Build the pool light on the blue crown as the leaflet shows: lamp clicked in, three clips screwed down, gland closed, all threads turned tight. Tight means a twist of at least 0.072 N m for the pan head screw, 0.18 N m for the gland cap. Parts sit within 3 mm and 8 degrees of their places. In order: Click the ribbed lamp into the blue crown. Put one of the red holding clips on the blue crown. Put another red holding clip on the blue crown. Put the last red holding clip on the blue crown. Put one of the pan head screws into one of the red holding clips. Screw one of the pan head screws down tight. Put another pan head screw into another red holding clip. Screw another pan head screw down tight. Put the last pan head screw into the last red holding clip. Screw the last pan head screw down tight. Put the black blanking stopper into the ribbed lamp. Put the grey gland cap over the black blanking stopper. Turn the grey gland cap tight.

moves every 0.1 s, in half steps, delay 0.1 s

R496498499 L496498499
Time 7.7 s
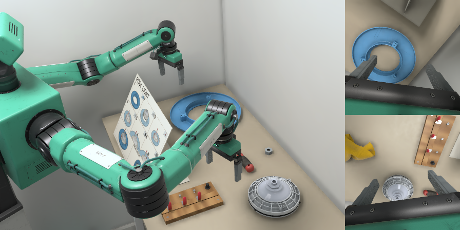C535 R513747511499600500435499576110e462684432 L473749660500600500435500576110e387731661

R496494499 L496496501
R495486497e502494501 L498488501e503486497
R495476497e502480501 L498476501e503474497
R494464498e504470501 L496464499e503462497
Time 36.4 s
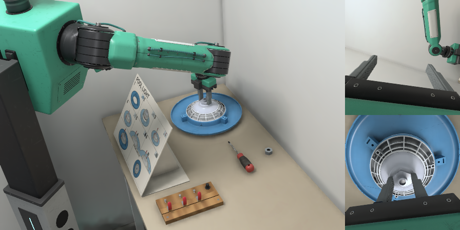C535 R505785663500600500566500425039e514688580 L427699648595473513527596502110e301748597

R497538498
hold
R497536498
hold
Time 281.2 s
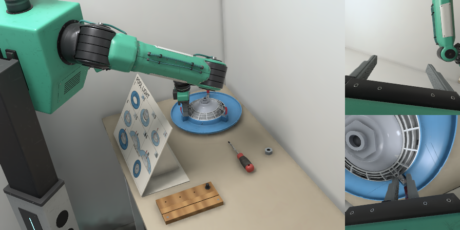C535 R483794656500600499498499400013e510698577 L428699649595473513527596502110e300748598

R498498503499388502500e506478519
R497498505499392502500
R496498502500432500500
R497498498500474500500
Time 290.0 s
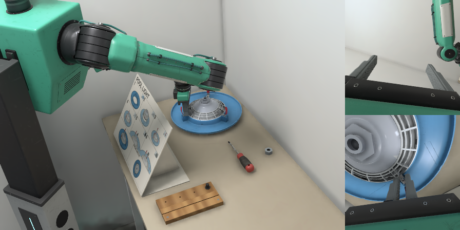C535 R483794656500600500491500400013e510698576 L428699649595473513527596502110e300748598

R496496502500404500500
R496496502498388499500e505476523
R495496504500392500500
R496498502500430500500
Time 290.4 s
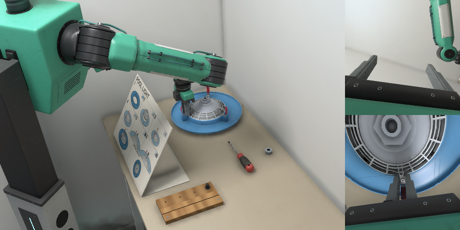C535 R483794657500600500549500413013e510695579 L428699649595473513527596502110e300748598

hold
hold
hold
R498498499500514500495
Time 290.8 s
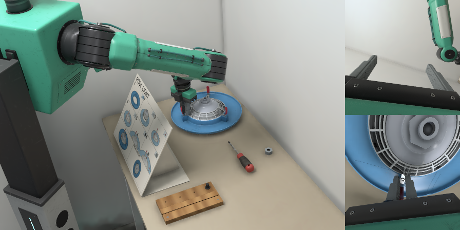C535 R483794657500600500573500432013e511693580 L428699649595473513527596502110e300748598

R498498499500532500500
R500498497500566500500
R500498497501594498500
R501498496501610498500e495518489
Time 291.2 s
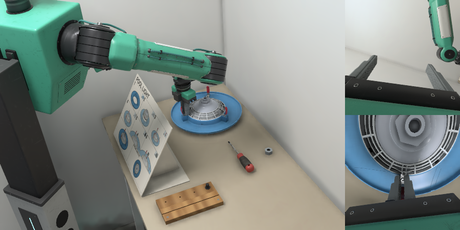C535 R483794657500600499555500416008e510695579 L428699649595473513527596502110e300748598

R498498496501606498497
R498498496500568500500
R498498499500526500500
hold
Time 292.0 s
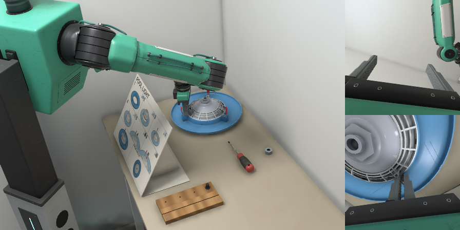C535 R483794656500600500491499400009e510698577 L428699649595473513527596502110e300748597

R498496503500404500500
R496496502500388500500e505476521
R494498501500392500500
R496498502500430500500
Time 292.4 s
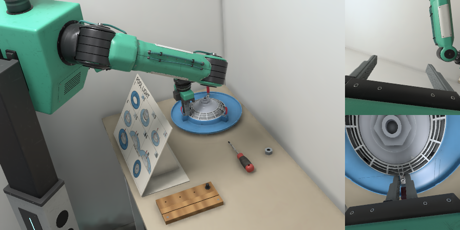C535 R483794657500600500549500413013e511695579 L428699649595473513527596502110e300748597

hold
R498496499500496500500
hold
R498498499500502500494
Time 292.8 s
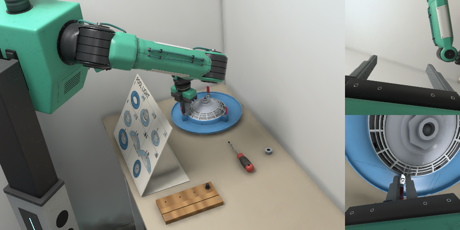C535 R483794657500600500573500432013e511693580 L428699649595473513527596502110e300748598

R497498500500514500500
R498498499500532500500
R498498499501564498500
R500498497501594498500
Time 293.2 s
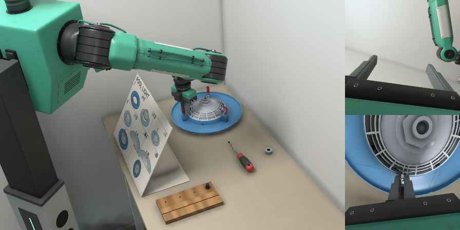C535 R483794657500600500566500424008e511694580 L428699649595473513527596502110e300748598

R498498496501610498500
R498498496500606500500e495516489
R498498496500566500500
R497498498500526500500
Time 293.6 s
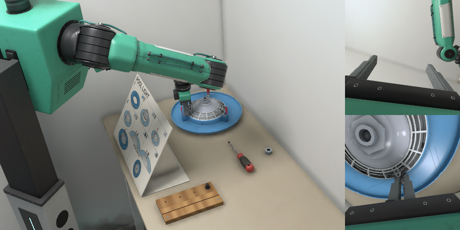C535 R483794656500600499499499400008e510698577 L428699649595473513527596502110e300748597

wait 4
R496498499
hold
hold
R496498499500488500505
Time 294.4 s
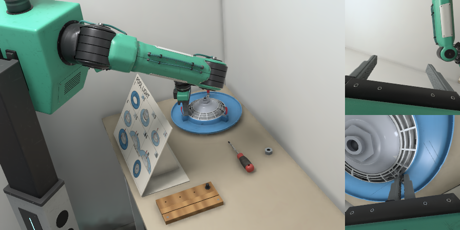C535 R483794656500600499488499401008e510698577 L428699649595473513527596502110e300748597

R496498499500472500500
R494498501500438500500
R494498501500404500500
R493498503499386502500
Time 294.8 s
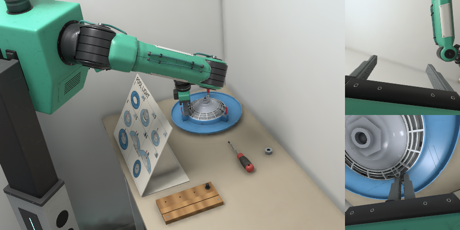C535 R483794657500600500510500401008e510697577 L428699649595473513527596502110e300748597

R496498502499392502500e505478521
R499496502500432500500
R498498499500472500500
hold
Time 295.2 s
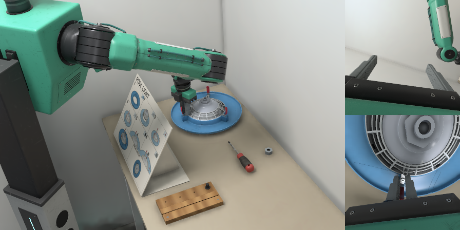C535 R483794657500600500572500431013e511693581 L428699649595473513527596502110e300748597

R498498499
hold
hold
hold
R498498499501514498495
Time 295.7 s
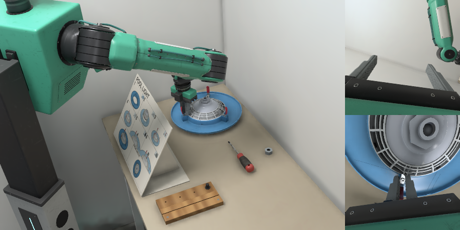C535 R483794657500600500574500433013e511693580 L428699649595473513527596502110e300748597

R498498499501534498500
R498498496500566500500
R498498496500594500500
R498498496500608500497
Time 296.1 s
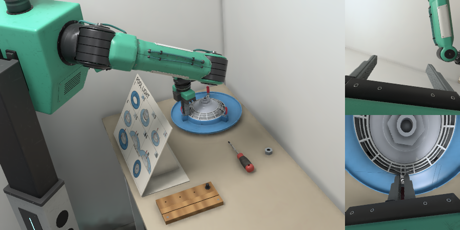C535 R483794657500600500546500411008e511695579 L428699649595473513527596502110e300748597

R498498496501604498500
R498498496501566498500
R497498498500526500500
hold
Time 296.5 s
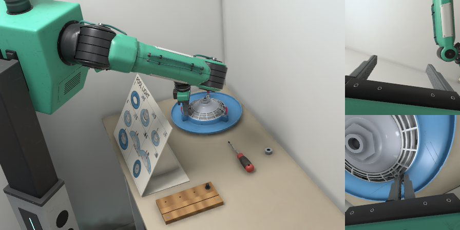C535 R483794656501600500489500401007e510699576 L428699649595473513527596502110e300748597

hold
R497498500500488500506e501492508
R497498500500472500500
R497498500500438500500
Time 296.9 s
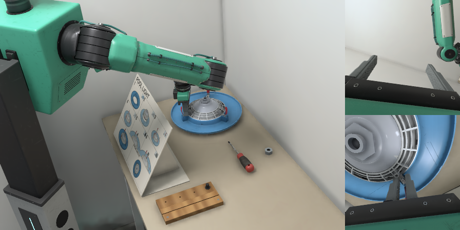C535 R483794656500600500494500400013e510698577 L428699649595473513527596502110e300748597

R496498502500404500500
R495496504500388500500
R496498502499392502500
R497498500500430500500
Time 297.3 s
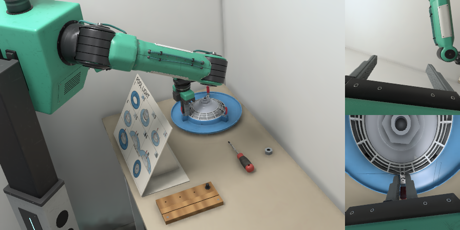C535 R482794657500600500558500418013e510695579 L428699649595473513527596502110e300748597

R497498500500474500500
hold
R498496499500500500500
R498498499500502500494
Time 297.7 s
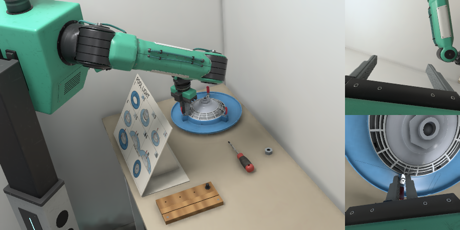C535 R482794657500600500573500432013e511694580 L428699649595473513527596502110e300748597

R498498499500514500500e499498504
R498498499501532498500
R498498499501564498500
R498498496500594500500
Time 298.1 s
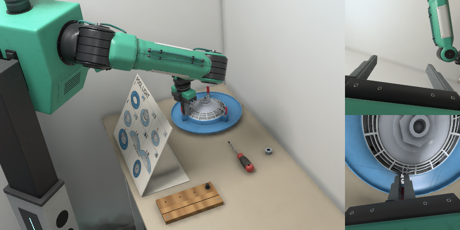C535 R483794657500600500562500421008e511694580 L428699649595473513527596502110e300748597

R498498496500610500500
R498498496501606498500
R498498496501570498500e496508495
hold
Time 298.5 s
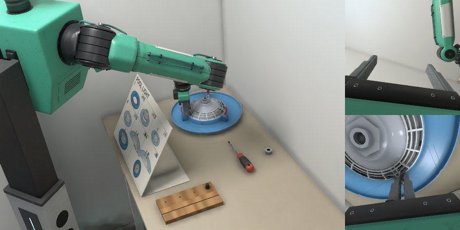C535 R483794657500600500493500400008e510698577 L428699649595473513527596502110e300748597

hold
hold
R498498499500490500505
R498498499500472500500
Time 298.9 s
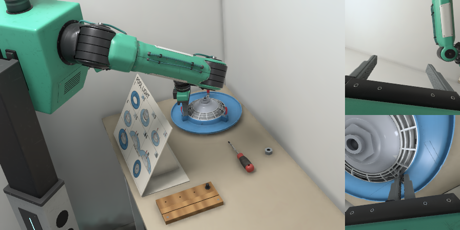C535 R483794656500600500489500401008e510698577 L428699649595473513527596502110e300748598

R497498500500438500500
R496498502500404500500
R497498505497388500500
R496498502497392500500
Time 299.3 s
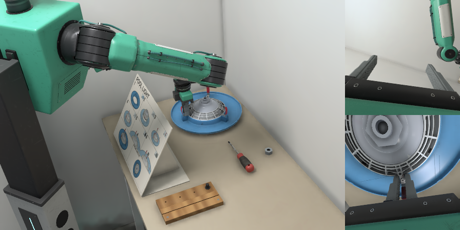C535 R483794657500600500540500408013e510696578 L428699649595473513527596502110e300748598

R496498502500430500500
R497498498500474500500
R497498498500496500500
hold
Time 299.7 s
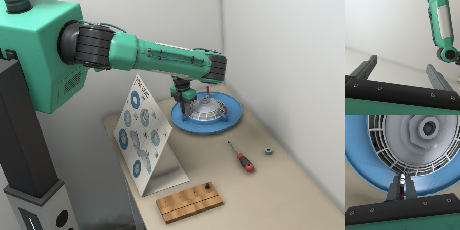C535 R482794657500600499573499432013e511694580 L428699649595473513527596502110e300748598

R497498500500502500495
R498498499500514500500
R498498499501532498500e500500500
R500498497501564498500
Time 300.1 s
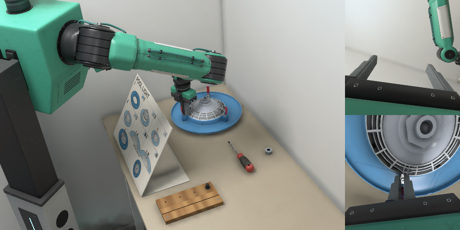C535 R482794657500600499569500427008e511694580 L428699649595473513527596502110e300748598

R500498497501594498497
R501498496500610500500
R499498494503606500500
R498498496501568498500
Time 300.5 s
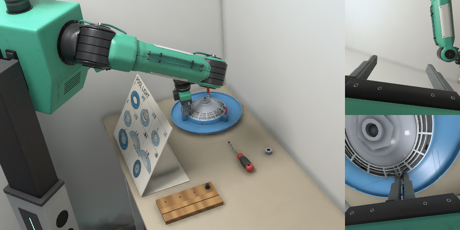C535 R483794657500600499508499400007e510697578 L428699649595473513527596502110e300748597

hold
R498498499500504500500
hold
R498498499500498500506
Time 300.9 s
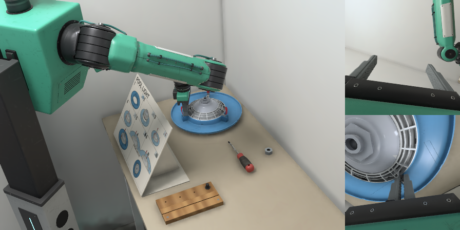C535 R483794656500600500488500401007e509699576 L428699649595473513527596502110e300748597

R498498499500488500500
R497496500500474500500
R496496502500438500500e504484515
R498498503500404500500
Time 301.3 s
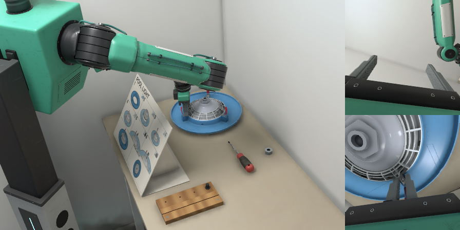C535 R483794656500600500502500400013e510698576 L428699649595473513527596502110e300748597

R498498503498388499500
R496498502498392499500
R497498500500430500500
R498498499
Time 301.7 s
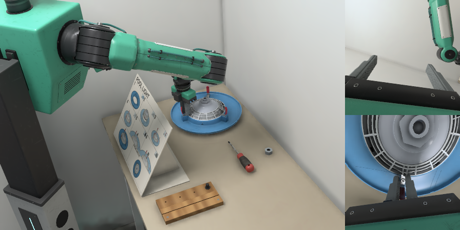C535 R483794657501600500570499429013e511694580 L428699649595473513527596502110e300748598

R498498499500496500500
hold
R497498500500502500494
R498496499500514500500
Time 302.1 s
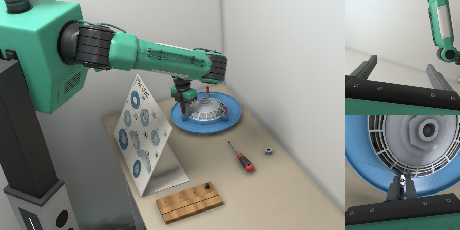C535 R483794657500600500574500432013e511694580 L428699649595473513527596502110e300748598

R498496499500532500500
R500496497500564500500e498506496
R498498496501594498500
R498498496501610498500
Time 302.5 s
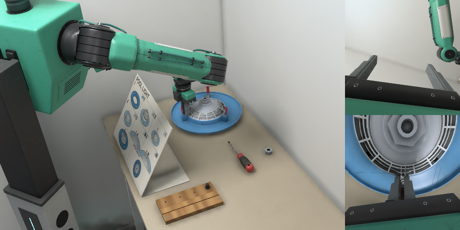C535 R483794657500600500547500412008e510695579 L428699649595473513527596502110e300748598

R498498496501604498500
R498498496500566500500
R497498498500526500500
hold
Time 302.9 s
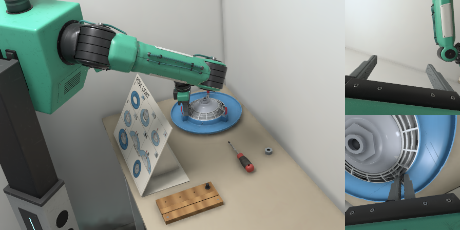C535 R483794656500600500489500401008e509699577 L428699649595473513527596502110e300748598

hold
R496496499500490500505
R496494499500474500500
R496494502500438500500e505482513
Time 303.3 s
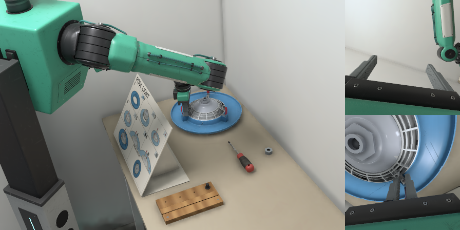C535 R483794656500600500493500400013e509699576 L428699649595473513527596502110e300748598

R498496503500404500500
R498496503500388500500
R496498502499392502500
R497498500500432500500
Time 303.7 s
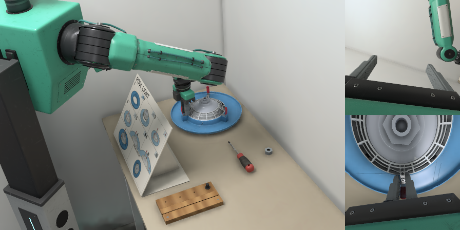C535 R483793657500600500557500418013e511695579 L428699649595473513527596502110e300748598

R497502500500474500500
hold
R496498499500500500500
hold
